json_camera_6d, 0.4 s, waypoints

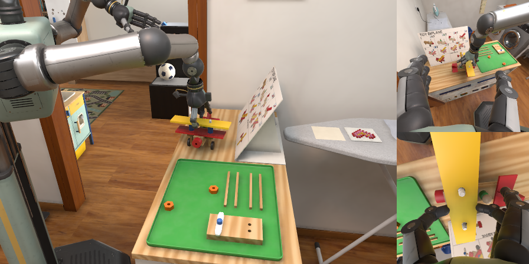R 4 -40 1227, 9 82 56, 29 -56 77, 46, tips 0 -33 130, 23 77 145, 0 31 131, -23 85 143. L -211 -402 1214, 79 60 -13, -47 47 -75, 126, tips 0 76 145, 23 -74 147, 0 -74 147, -23 -74 147. Base. Camera 659, -1 -88 -47
{"right": {"position": [0.004, -0.040, 1.227], "rotation": [-0.954, -0.088, 0.288, 0.286, -0.564, 0.775], "gripper": 0.046, "thumb": [0.000, -0.033, 0.130], "index": [0.023, 0.077, 0.145], "middle": [0.000, 0.031, 0.131], "ring": [-0.023, 0.085, 0.143]}, "left": {"position": [-0.211, -0.402, 1.214], "rotation": [0.387, -0.651, -0.653, -0.471, 0.469, -0.747], "gripper": 0.126, "thumb": [0.000, 0.076, 0.145], "index": [0.023, -0.074, 0.147], "middle": [0.000, -0.074, 0.147], "ring": [-0.023, -0.074, 0.147]}, "base": [0.000, 0.000, 0.000]}

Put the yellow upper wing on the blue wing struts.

{"right": {"position": [0.005, -0.042, 1.230], "rotation": [-0.954, -0.087, 0.287, 0.285, -0.564, 0.775], "gripper": 0.031, "thumb": [0.000, -0.024, 0.128], "index": [0.023, 0.078, 0.145], "middle": [0.000, 0.014, 0.124], "ring": [-0.023, 0.090, 0.139]}, "left": {"position": [-0.211, -0.402, 1.214], "rotation": [0.387, -0.650, -0.654, -0.472, 0.470, -0.746], "gripper": 0.126, "thumb": [0.000, 0.076, 0.145], "index": [0.023, -0.074, 0.147], "middle": [0.000, -0.074, 0.147], "ring": [-0.023, -0.074, 0.147]}, "base": [0.000, 0.000, 0.000]}
